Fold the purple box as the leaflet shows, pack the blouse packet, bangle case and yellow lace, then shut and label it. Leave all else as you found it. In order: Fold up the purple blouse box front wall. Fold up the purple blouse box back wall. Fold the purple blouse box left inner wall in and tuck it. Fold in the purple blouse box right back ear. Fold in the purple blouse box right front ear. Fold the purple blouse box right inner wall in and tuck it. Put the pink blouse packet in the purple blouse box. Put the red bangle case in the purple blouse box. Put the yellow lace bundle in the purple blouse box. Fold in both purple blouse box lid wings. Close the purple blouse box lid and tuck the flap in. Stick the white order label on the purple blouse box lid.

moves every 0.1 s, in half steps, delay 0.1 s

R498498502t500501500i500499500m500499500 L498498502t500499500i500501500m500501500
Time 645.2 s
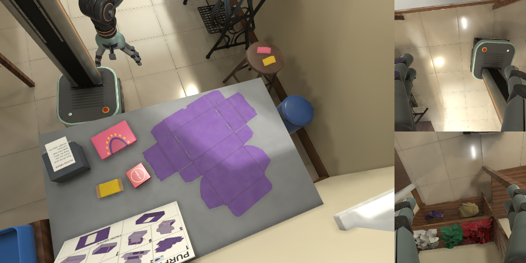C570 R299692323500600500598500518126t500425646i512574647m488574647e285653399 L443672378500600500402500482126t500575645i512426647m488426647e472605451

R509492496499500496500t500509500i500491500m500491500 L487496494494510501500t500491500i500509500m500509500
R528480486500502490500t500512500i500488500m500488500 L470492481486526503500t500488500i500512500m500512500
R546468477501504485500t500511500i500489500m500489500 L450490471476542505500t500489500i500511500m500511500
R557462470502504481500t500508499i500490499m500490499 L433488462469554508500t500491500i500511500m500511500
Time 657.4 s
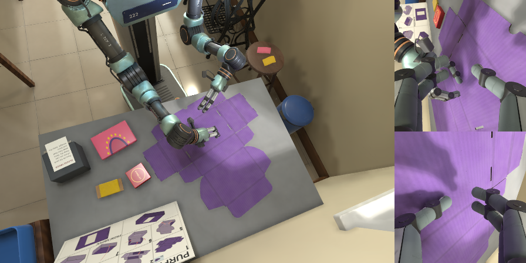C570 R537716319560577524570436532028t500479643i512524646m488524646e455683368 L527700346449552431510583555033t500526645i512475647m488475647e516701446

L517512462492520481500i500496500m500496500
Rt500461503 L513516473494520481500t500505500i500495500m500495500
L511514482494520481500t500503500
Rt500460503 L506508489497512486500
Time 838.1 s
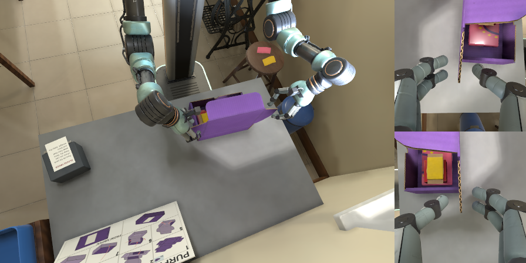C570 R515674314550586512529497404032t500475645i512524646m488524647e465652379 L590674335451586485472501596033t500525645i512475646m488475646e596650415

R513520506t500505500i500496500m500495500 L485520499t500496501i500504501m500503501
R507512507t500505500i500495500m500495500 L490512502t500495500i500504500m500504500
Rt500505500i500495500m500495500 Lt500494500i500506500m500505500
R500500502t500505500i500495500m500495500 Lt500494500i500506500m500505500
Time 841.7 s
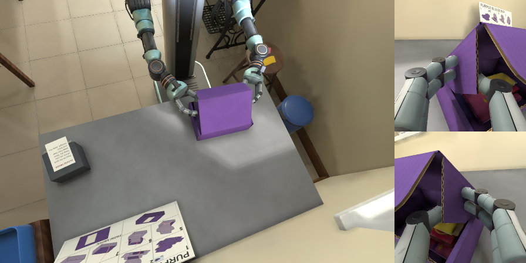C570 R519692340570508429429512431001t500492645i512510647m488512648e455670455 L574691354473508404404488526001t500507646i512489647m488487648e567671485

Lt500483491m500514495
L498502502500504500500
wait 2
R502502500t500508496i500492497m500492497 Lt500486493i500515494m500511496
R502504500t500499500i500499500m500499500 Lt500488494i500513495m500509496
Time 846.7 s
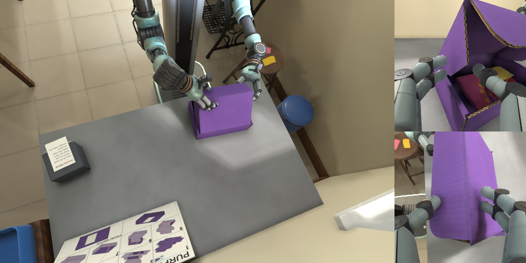C570 R531676348566574513523496403057t500462645i512537647m488537646e472669408 L573695360472508404404489527038t500528646i512473647m488473647e567670489

L509504555
L530498551
L552492547
Rm500498501 L566480534
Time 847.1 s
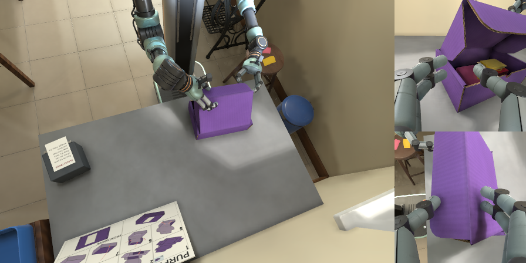C570 R530676348566574513523496403058t500462645i512537647m488537646e472669408 L577695372472508404405489528038t500528646i512474647m488473647e571667499

L569470517t500504500i500496500m500496500
L548474485507500507500t500512500i500487500m500488500
Rm500497500 L524488455516502511500t500520500i500479500m500480500
L510490435521504512500
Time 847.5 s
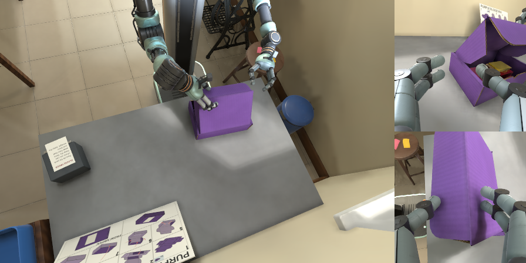C570 R531676348566574513523496403058t500462645i512537647m488538647e472668408 L590691372470511405405484528051t500534646i512467647m488467647e589663503

L507490431521504512500
L508488427525502513500
Rm500497499 L505490424531500512500
L502498418538498509500
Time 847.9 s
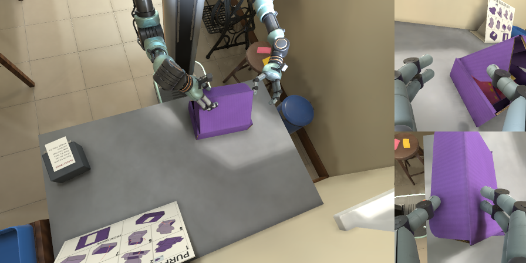C570 R531676347566574513523496403057t500462645i512537647m488537647e472669408 L592689356466524409408471527078t500548646i512453647m488453647e592668489

L498506409548498507500
L490518406558498507500
L476528411562498506500
Rt500501500 L458532421562504504500
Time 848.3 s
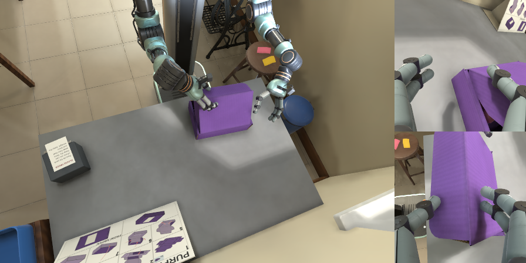C570 R531676347566574513523496403057t500462645i512537647m488536646e472669408 L590693336464554424410457512079t500548646i512453647m488453647e589671461

L439530428562510504500
L429524438556512503500
L430520453545512499500
L432518462540512498500
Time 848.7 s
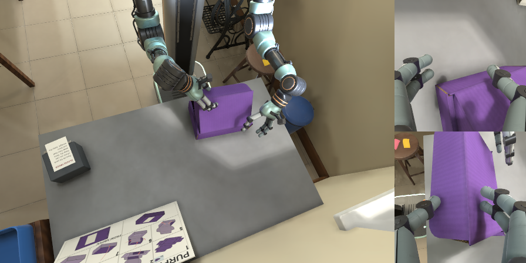C570 R531676347566574513523496403057t500462645i512537647m488536646e472669408 L577701322458579455412452499079t500548646i512453647m488453647e581662428

L438518473534508495500
L445520480529506492500
L455522486524506489500
L464520495520504488500
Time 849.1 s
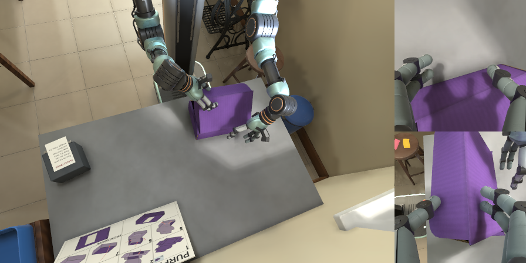C570 R531676347566574513523496403057t500462645i512537647m488536646e472669408 L564706316459589479410457493079t500548646i512453647m488453647e577647408

Rm500498500 L478516504514502489500
L491506506
hold
L501498504500500500500
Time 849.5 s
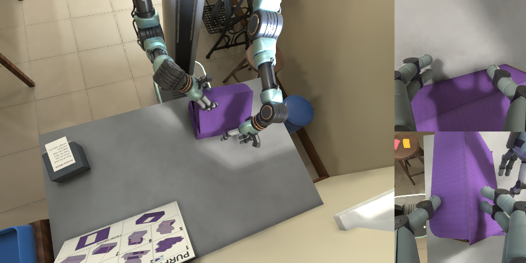C570 R530676347566574513523496403057t500463645i512537647m488537646e472669408 L560709316464593488408463491079t500548646i512453647m488453647e575637401

hold
hold
R498506509491500498500t500503500i500498500m500497500 L488512521
R497516517483500495500t500510498i500492499m500492499 L479522537502500502500
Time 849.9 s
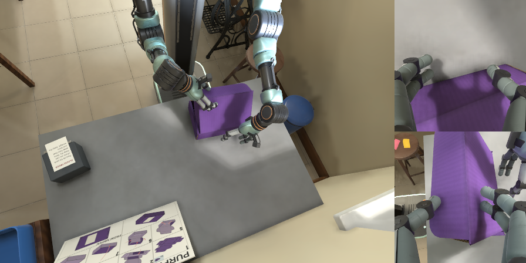C570 R530676347566574512523495403057t500463645i512537647m488537646e472669408 L560709316464593488408463491079t500548646i512453647m488453647e575637400

R494522524475500495500t500518496i500486497m500487498 L483516536501500504500
R494526524466500492500t500523493i500483496m500482496 L492500524
R498528519462500491500t500512497i500491498m500486497 L498498513
R497528515460500492500t500505500i500495500m500490499
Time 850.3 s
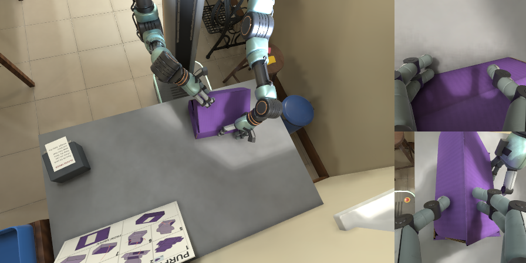C570 R529681351570572496523473406030t500479642i512522644m488530646e469672421 L557712322463592488408461491079t500548646i512453647m488453647e571646407

R498526513457500490500t500496501i500503501m500499500
R498526511455500488500t500496502i500504501m500502501
R500524508457500490500t500496501
R499522506464500491500t500499501i500501501m500500501
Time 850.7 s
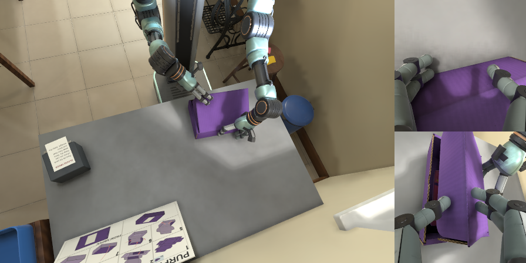C570 R529687353575561475520444420033t500477643i512524645m488530646e466673440 L557712322463592488408461491079t500548646i512453647m488453647e571646407

R501522504470500494500t500498502i500500501
R499520506481502496500t500503500i500495500m500494499
R500520508494502499500t500512497i500488497m500488497
R500518508504500501500t500521492i500482495m500482495
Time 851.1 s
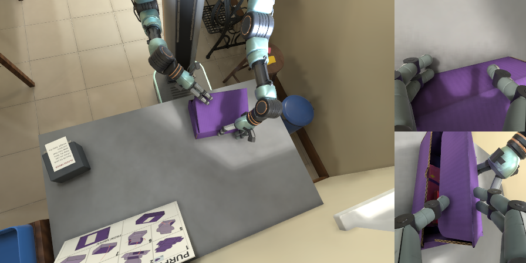C570 R529691354577552464516429432034t500476644i512525646m488530646e464671451 L557712322463592488408461491079t500548646i512453647m488453647e571645407

R498518509517500503500t500523491i500481494m500480495
R498516509530500506500t500518493i500483495m500481495
R500514508558500513500t500509498i500490498m500485497
R499514506585500520500t500504499i500496499m500490498
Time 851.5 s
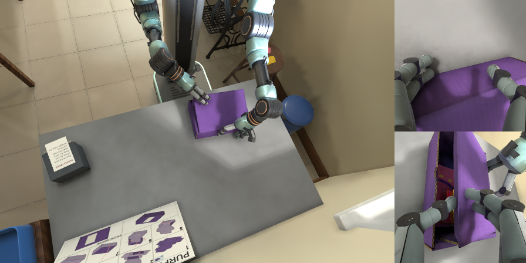C570 R529695356575560474519442420014t500487641i512513643m488525645e464671449 L557712322463592488408462491079t500548646i512453647m488453647e571646407

R500518502588500522500t500503499i500503501m500495499
R502522500577500520500t500504497i500508502m500497499
R502518500553498512500t500500498i500508501m500501499
R498512502528498507500t500496500i500506501m500504500
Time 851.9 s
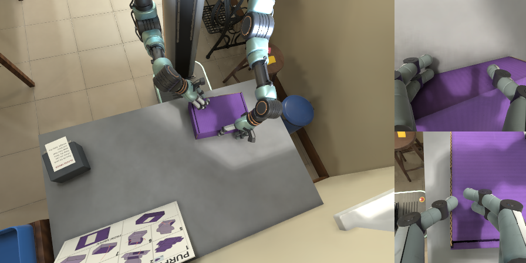C570 R528699357566574514523497403014t500488641i512514643m488524645e467673425 L557712321463592489408462491079t500548646i512453647m488453647e571645407

R497506505t500497500i500504500
hold
hold
hold
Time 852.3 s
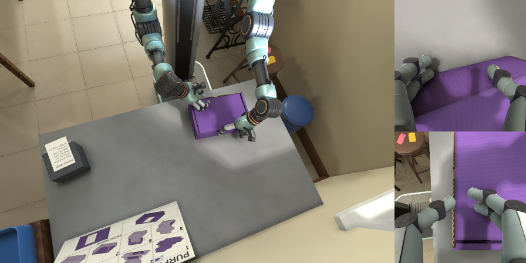C570 R528699357564574519524505403021t500484641i512518644m488528644e468672420 L557712322463592488408461491079t500548646i512453647m488453647e571646407

R498508502502502502500m500501502
hold
R494496503 L507484495
R490472502m500502502 L520462478
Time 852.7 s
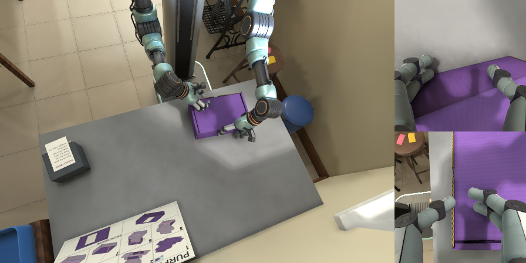C570 R528699357564574519523505403021t500484641i512519644m488527645e468672420 L557712322463592489408461491079t500548646i512453647m488453647e571646407

R478464492490494490500t500492502i500506501m500506501 L529452472491512498500t500491500i500508500m500508500
R455476478472486471500t500489503i500508502m500503500 L531462482476534494500t500487500i500512500m500512500
R434490476460480461500t500488503i500508502m500499500 L529472494466550490500i500512500m500512500
R426492484455476458500t500492503i500506502m500498500 L528476499463556489500t500489500i500512500m500512500
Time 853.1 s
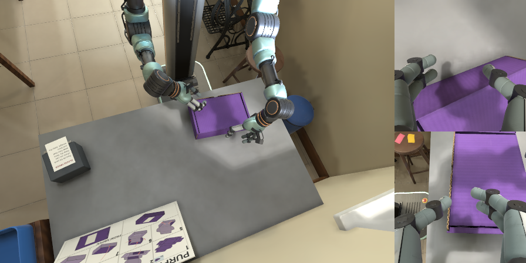C570 R521694354572567515530489405034t500477643i512524645m488531646e458672419 L564704317463592484407464511062t500540646i512460647m488460647e574643404

R422496489453476458500t500495502 L528476499463556489500t500488500i500512500m500512500
R420502487454478462500 L531478500463556489500t500497499i500502499m500502499
R420506485455480468500 L531480502465556488500t500486497i500511498m500510498
R417510484454484472500i500501500 L529480501465554488500t500496500i500505500m500505500
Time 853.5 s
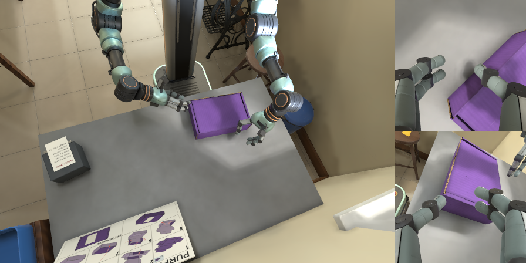C570 R504693350587548509536449422041t500470645i512528646m488529646e429666420 L570699316462589474419482556043t500530645i512470646m488470646e577648409

R411514483452490473500 L531480502463556487500t500488497i500509498m500509498
R413516482453494477500 L527480505465556486500t500502501i500501501m500500501
R411518483451496479500 L527478505465556486500m500500501
R411518481449498477500 L527480503463556487500
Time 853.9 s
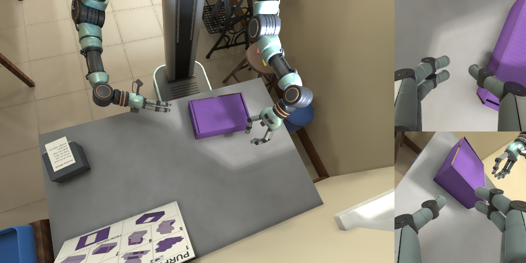C570 R484697345595532502528419449042t500470646i512529646m488529646e414657420 L576694316459585468450509586028t500522644i512477646m488476646e581650412

R413514482449500477500 L527480503465554486500
R411510485446504474500 L527480503462556485500
R425502490450506473500 L527478503462556485500
R444498497459508475500 L527480503462554485500
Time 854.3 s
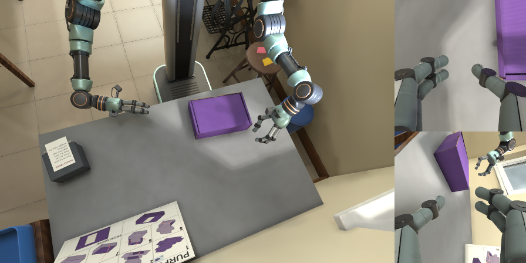C570 R465700340599512491511402483042t500470646i512529646m488529646e411654417 L581690316453580463491537592033t500525645i512475647m488476647e587651414

R468496502470506483500 L529478502462554485500
R491496504486502492500 L529480504462554485500
R500496502 L527478505460554483500
L527478505460552485500
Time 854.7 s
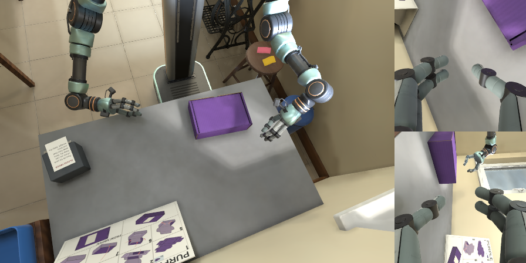C570 R458699340599500487500400500042t500470646i512529646m488529646e414655413 L587686316447575461532560573033t500525645i512475647m488476647e593650414

L525478505463548487500
L521482504471540487500
L515486503480528492500
hold
